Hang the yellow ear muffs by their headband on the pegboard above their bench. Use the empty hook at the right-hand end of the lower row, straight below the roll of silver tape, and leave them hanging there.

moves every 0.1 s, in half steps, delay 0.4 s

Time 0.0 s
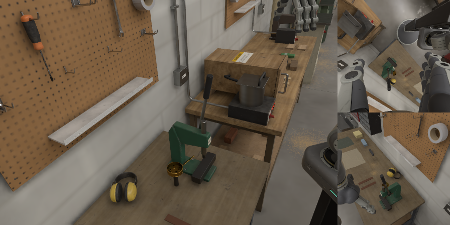C533 R612572506500600500524500403152t500408676i530590678m500590678r470590678e642556428

hold
R490502497500498500500
R476504495502494501500
R452508489503490504500
R430512483503486504500
R415516477503482504500
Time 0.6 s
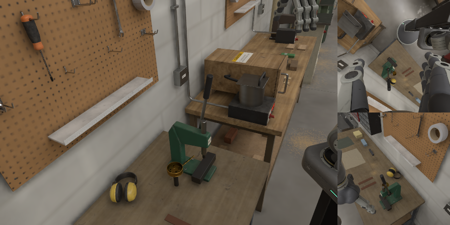C533 R612572506500600500524500403152t500408676i530590678m500590678r470590678e642556428

R405518475504480504500
R403520474504480504500
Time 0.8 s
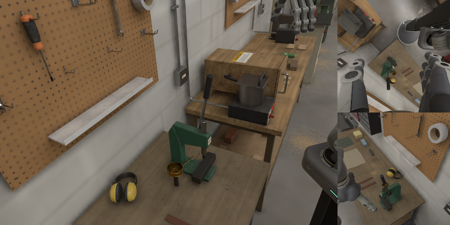C533 R607573505499600501528501404152t500408676i530590678m500590678r470590678e642556427

R403524469503480504500
R403528469503482504500
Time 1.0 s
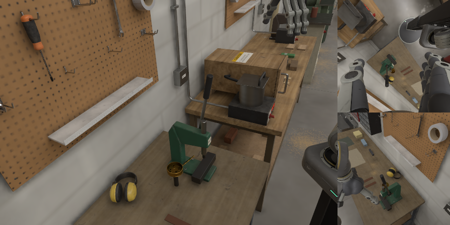C533 R597575502498600502535502406152t500408676i530590678m500590678r470590678e641556427

R405528470503482504500
R408530469502482505500
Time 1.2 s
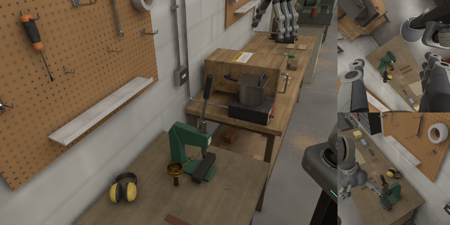C533 R589577500497600503540504409152t500408676i530590678m500590678r470590678e640556427

R406534468502482505500
R409538468503482504500
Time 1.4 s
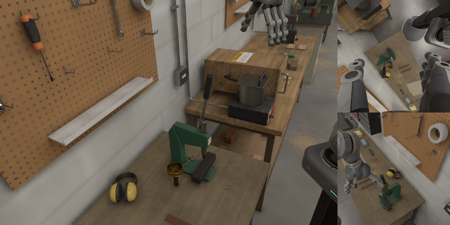C533 R578580496496600504547505412152t500408676i530590678m500590678r470590678e639556427

R409540468503482504500
R412542467502482505500
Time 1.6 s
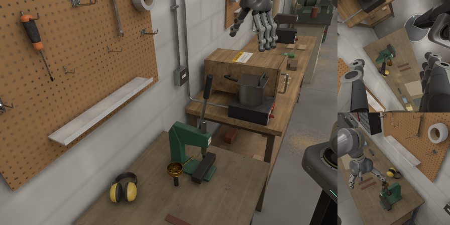C533 R565584492494600504554507416152t500408676i530590678m500590678r470590678e635557428

R414546466502482505500
R416550467502482505500
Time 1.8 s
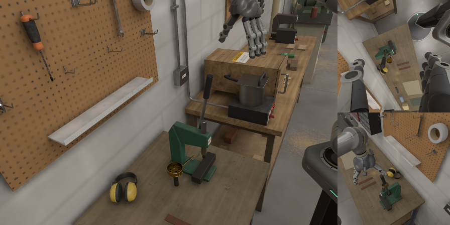C533 R555588488493600505560508420152t500408676i530590678m500590678r470590678e631557429

R417552469502482505500
R418554468504482506500
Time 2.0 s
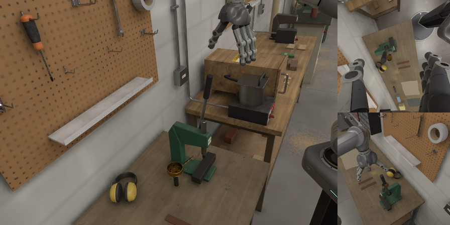C533 R547592486492600505564509424152t500408676i530590678m500590678r470590678e630557430

R420558468504482506500
R421560469502482505500
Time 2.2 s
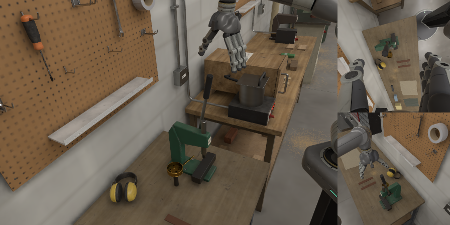C533 R535599481490599505570511429152t500408676i530590678m500590678r470590678e624559431

R423562470502482505500
R426566474504482506500
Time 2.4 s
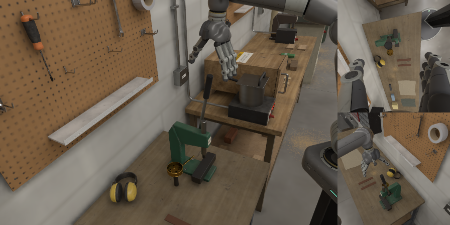C533 R526605477488599505575512435152t500408676i530590678m500590678r470590678e620560431

R429568473503482508500e470512512
R429568473503482508500
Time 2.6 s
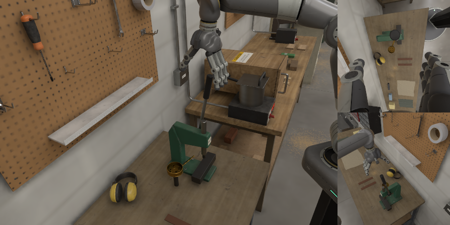C533 R517611473486599505579514440152t500408676i530590678m500590678r470590678e615561432

R431570477504484509500
R431574477504482509500
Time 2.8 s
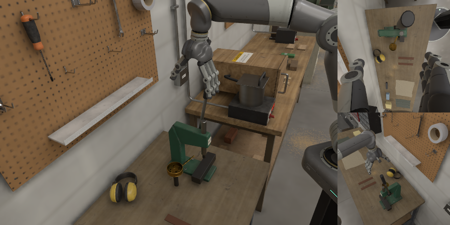C533 R508619470484599505582516446152t500408676i530590678m500590678r470590678e611563432

R433574477504482506500
R434576480504482506500
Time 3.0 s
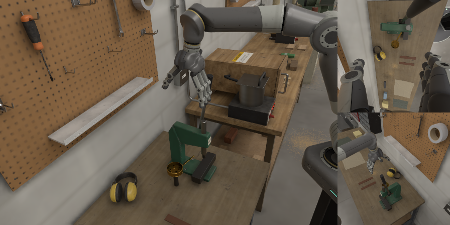C533 R500626467481598504586518452152t500408676i530590678m500590678r470590678e607564434

R433578482504482509500
R435580483504482509500
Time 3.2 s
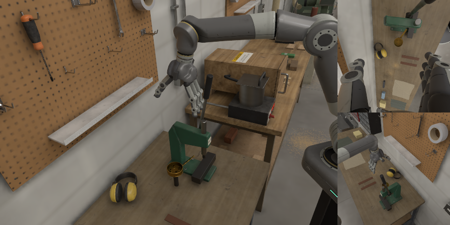C533 R492635464478598504588522458152t500408676i530590678m500590678r470590678e602566434

R438580485504482509500
R439582487504484509500e456534516
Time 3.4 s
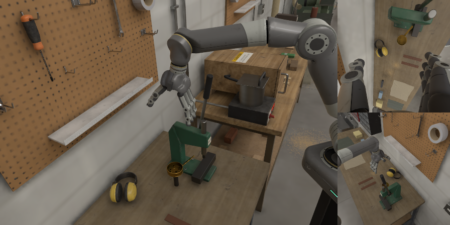C533 R484643461476597504590524464152t500408676i530590678m500590678r470590678e597570435

R438584489504484509500
R439584492504484509500
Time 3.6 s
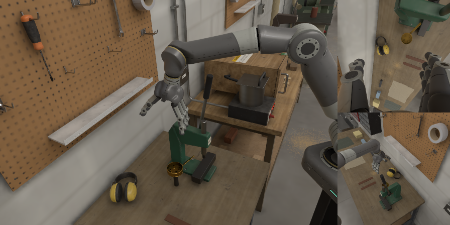C533 R477652459473596504592527471152t500408676i530590678m500590678r470590678e591573435

R440584490505484507500
R442586491505486507500
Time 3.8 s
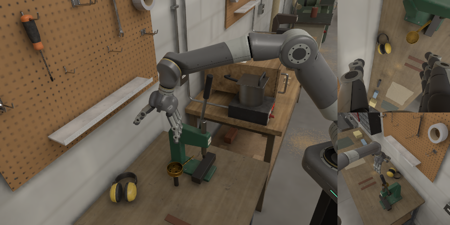C533 R470661456470595503593530477152t500408676i530590678m500590678r470590678e586577437

R443588494505486507500
R445588499504488506500
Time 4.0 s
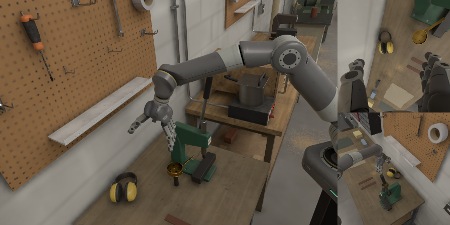C533 R463670455468595502593532483152t500408676i530590678m500590678r470590678e580582438

R446590500504488506500e453568517
R451588500504490506500
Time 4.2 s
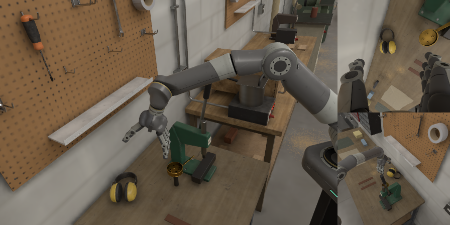C533 R456680453466594502593534489152t500408676i530590678m500590678r470590678e574588439

R456580503502492505500
R466564505503494504500
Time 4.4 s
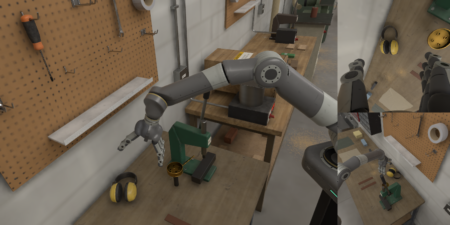C533 R450689452464593502593536494152t500408676i530590678m500590678r470590678e568595439

R478548504503496504500
R488526505
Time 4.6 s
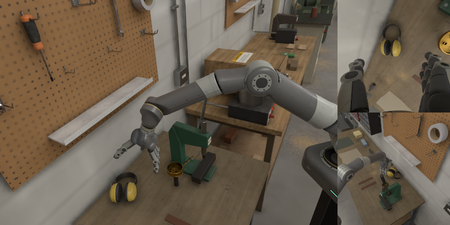C533 R444699452462593501593538498152t500408676i530590678m500590678r470590678e563603441

R496510503
R501500503
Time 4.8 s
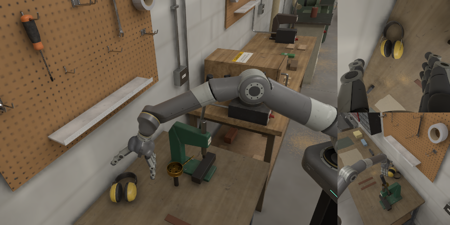C533 R440707452461592501592539501152t500408676i530590678m500590678r470590678e560610441

hold
hold
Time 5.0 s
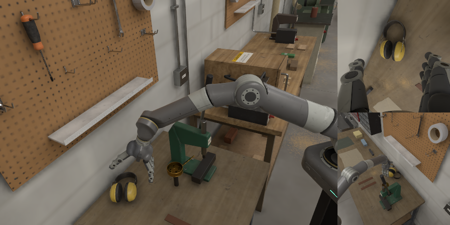C533 R439710452461592501592539502152t500408676i530590678m500590678r470590678e559612441

hold
R492512498
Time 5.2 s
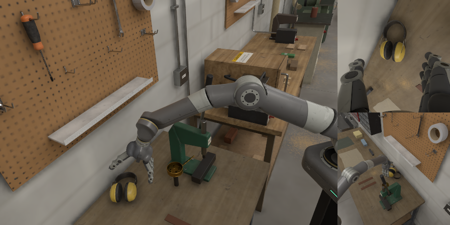C533 R439710452460592501592540502152t500408676i530590678m500590678r470590678e558613441

R483530498
R476550499499500502500
R467562499500500504500
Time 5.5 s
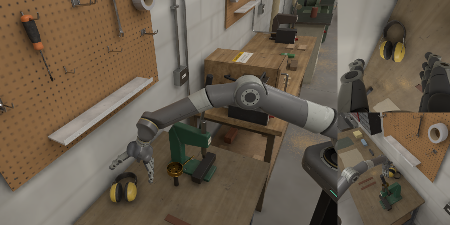C533 R439710452460592501592540502152t500408676i530590678m500590678r470590678e558613441

R465570498
R463572497501500503500t500504500i500496500m500496500r500496500
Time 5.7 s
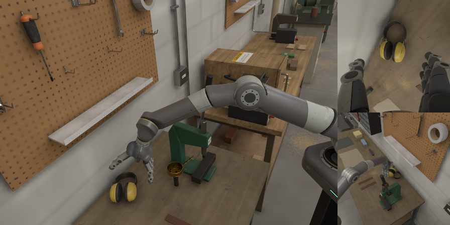C533 R438711452460592501592540502152t500408676i530590678m500590678r470590678e558614441

R466566496t500505500i500495500m500495500r500495500
R470558498
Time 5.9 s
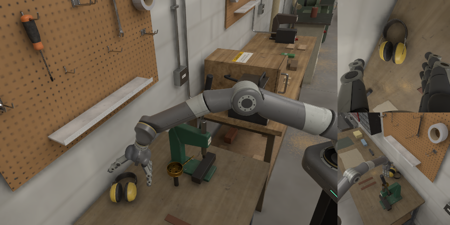C533 R434718452459591501591540501152t500408676i530590678m500590678r470590678e554624441

R477544502t500502501i500499500m500499500r500499500
R485532499t500508502i500496501m500496501r500496501
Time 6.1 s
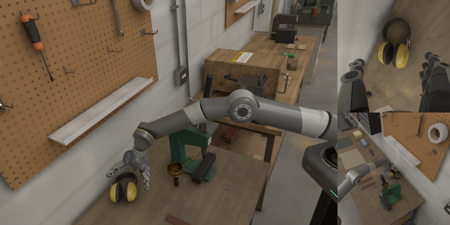C533 R430726452459591501591541501152t500408676i530590678m500590678r470590678e551634439

R491516500t500502500i500499500m500499500r500499500
R497504501t500507502i500496501m500496501r500496501
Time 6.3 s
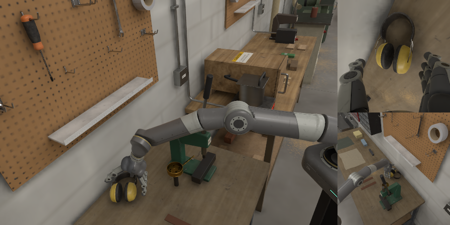C533 R427732451459591501591541502152t500411676i530587678m500587678r470587679e550640439

Rt500496498i500502499m500502499r500502499
Rt500497498i500501499m500501499r500501499
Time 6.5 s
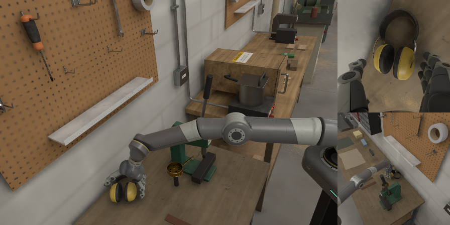C533 R424738452459591501591541502150t500412677i530585678m500585678r470585678e548655437

R500500500t500500498i500498499m500498499r500498499
R500504500t500503499i500496500m500496500r500496500
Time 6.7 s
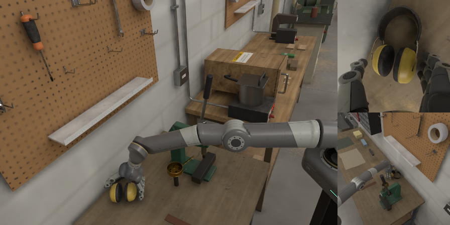C533 R424740451458591501591542502143t500416677i530583679m500583679r470583679e549657436

R500506500t500505500i500495500m500495500r500495500
Rt500504500i500495500m500495500r500495500
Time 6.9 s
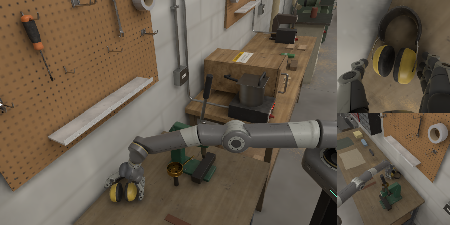C533 R424740452458591501591542502144t500416677i530583679m500583679r470583679e549657437

Rt500503500
R503488499t500502500i500496500m500496500r500496500
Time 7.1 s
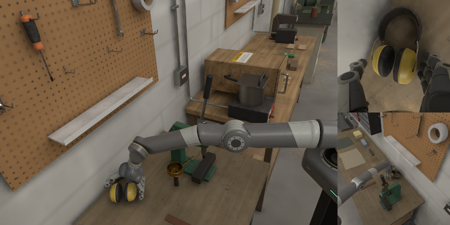C533 R424740451458591501591542502143t500416676i530582678m500582678r470582678e549657437

R504474497t500502500i500496500m500496500r500496500
R509456496498498499500t500503500i500496500m500496500r500496500
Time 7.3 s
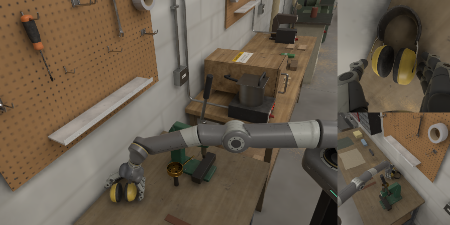C533 R424740452458591501591542502137t500419676i530579678m500579678r470579678e549658436

R518446491499496497500t500503500i500496500m500496500r500496500
R523438489500494496500t500504500i500495500m500495500r500495500
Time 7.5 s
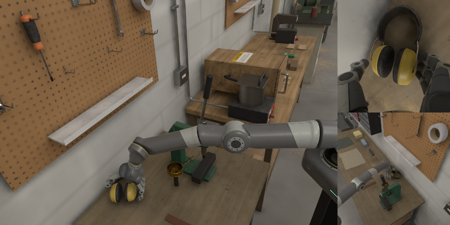C533 R424740451458591501591542502132t500420676i530576678m500576678r470576678e549656437

R524440488498494495500e512432511
R519454489500494496500t500503500i500495500m500495500r500495500e508454511
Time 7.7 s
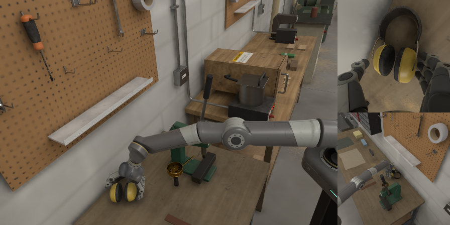C533 R424737451458591501591542502129t500421676i530574678m500574678r470574678e549649437

R513470496502494496500t500503500i500495500m500495500r500495500
R507488495t500503500i500495500m500495500r500495500
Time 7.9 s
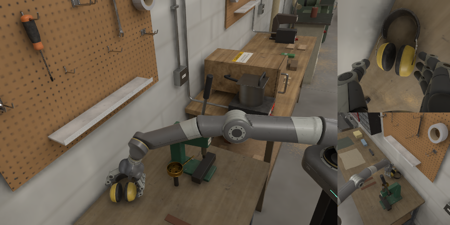C533 R426732450458591500591542503126t500423676i530572678m500572678r470572678e549643438

R502496496t500504500i500495500m500495500r500495500
Rt500504499i500495500m500495500r500495500
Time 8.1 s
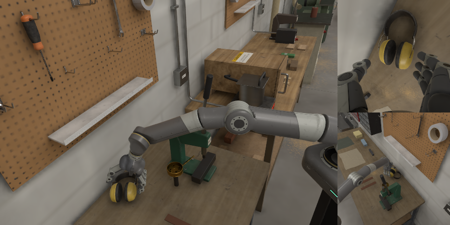C533 R429724449460592498592540505120t500425676i530569678m500569678r470569678e551633439

Rt500504499i500495500m500495500r500495500
Rt500504500i500495500m500495500r500495500
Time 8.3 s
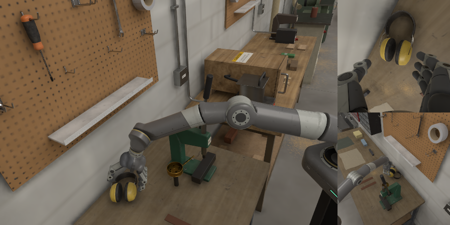C533 R430721448461592498592539508116t500427676i530566678m500566678r470566678e552630439

Rt500505500i500495500m500495500r500495500
Rt500505500i500495500m500495500r500495500
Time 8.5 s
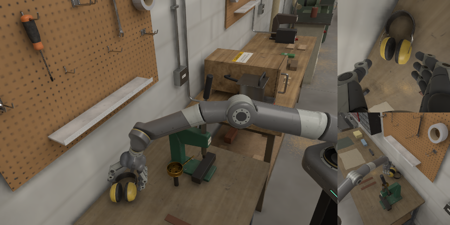C533 R430721448461592498592539508111t500429676i530563678m500563678r470563678e552631439

Rt500505500i500495500m500495500r500495500
Rt500505500i500495500m500495500r500495500
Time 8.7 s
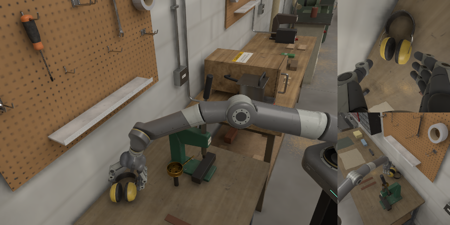C533 R430721448461592498592539507105t500432676i530560678m500560678r470560678e552631439

Rt500505500i500495500m500495500r500495500
Rt500505500i500495500m500495500r500495500
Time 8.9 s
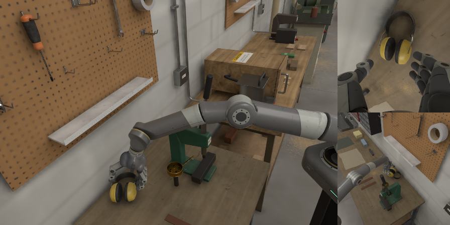C533 R430721448461592498592539507099t500434676i530557678m500557678r470557678e552631439

Rt500505500i500495500m500495500r500495500
Rt500505500i500495500m500495500r500495500
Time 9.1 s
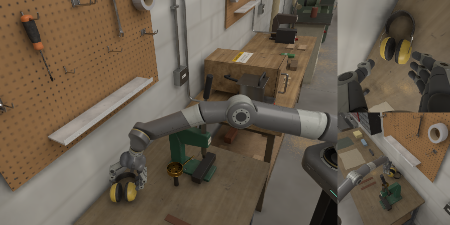C533 R430721448461592498592539507094t500437676i530554678m500554678r470554678e552631439

Rt500505500i500495500m500495500r500495500
Rt500505500i500495500m500495500r500495500
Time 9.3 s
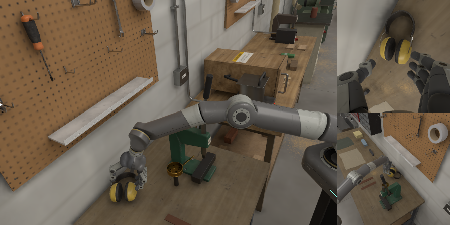C533 R430721448461592498592539507089t500439676i530551678m500552678r470551678e552631439

Rt500505500i500495500m500495500r500495500
Rt500505500i500495500m500495500r500495500
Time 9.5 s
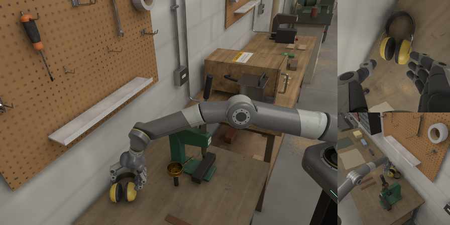C533 R430721448461592498592539507083t500442676i530549678m500549678r470549678e552631439

Rt500505500i500495500m500495500r500495500
Rt500505500i500495500m500495500r500495500
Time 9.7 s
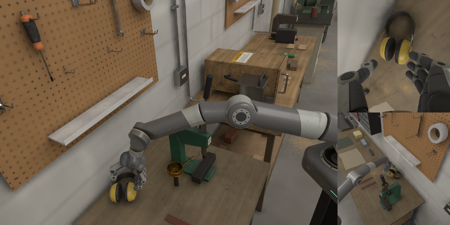C533 R430721448461592498592539507078t500444676i530546678m500546678r470546678e552631439

Rt500505500i500495500m500495500r500495500
Rt500505500i500495500m500495500r500495500
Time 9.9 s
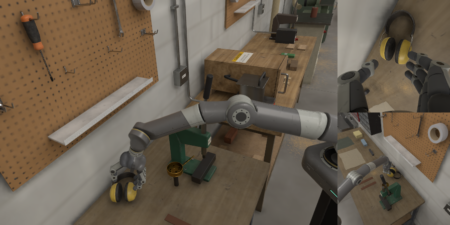C533 R430721448461592498592539507073t500447676i530543678m500543678r470543678e552631439

Rt500505500i500495500m500495500r500495500
Rt500505500i500495500m500495500r500495500
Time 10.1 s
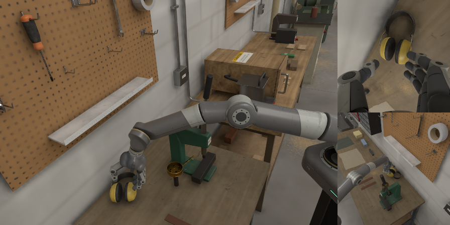C533 R430721448461592498592539507069t500449676i530541678m500541678r470541678e552631439

Rt500505500i500495500m500495500r500495500
Rt500505500i500495500m500495500r500495500
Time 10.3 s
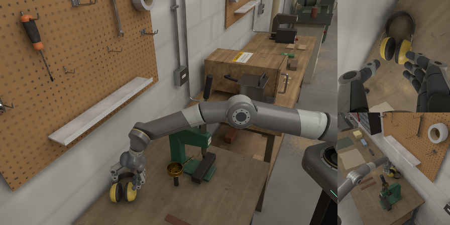C533 R430721448461592498592539507062t500452676i530538678m500538678r470538678e552631439

Rt500505500i500495500m500495500r500495500
Rt500505500i500495500m500495500r500495500
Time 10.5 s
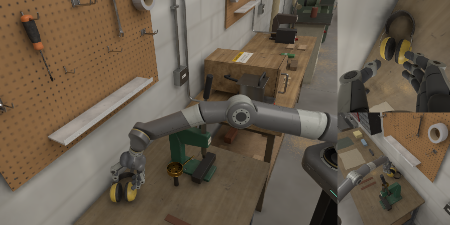C533 R430721448461592498592539507057t500455676i530535678m500535678r470535678e552631439

Rt500505500i500495500m500495500r500495500
Rt500505500i500495500m500495500r500495500
